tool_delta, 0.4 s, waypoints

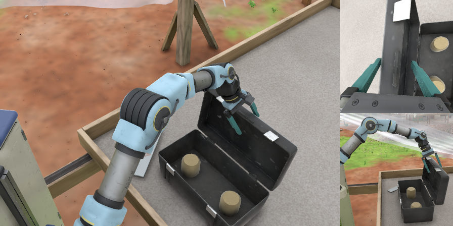R 291 914 839, 49 87 -5, -72 37 -59, 80. Camera 2027, 1 72 69, 100 -2 0

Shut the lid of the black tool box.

R514580460508500503499
